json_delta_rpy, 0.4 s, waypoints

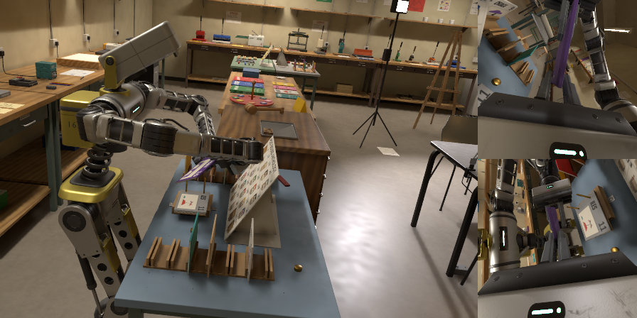R 413 -107 257, -58 69 -44, 57 -4 -82, 5. L 355 -51 215, -5 -100 1, -58 4 81, 22. Base. Camera 512 -1387 742, -1 94 -35, 99 5 10

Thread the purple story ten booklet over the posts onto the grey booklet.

{"right": {"position": {"x": -0.3, "y": -0.1, "z": 0.4}, "rotation": {"roll": 0.1, "pitch": -0.4, "yaw": 0.0}, "grip": 0.27}, "left": {"position": {"x": -0.2, "y": 0.1, "z": 0.0}, "grip": 0.00}}
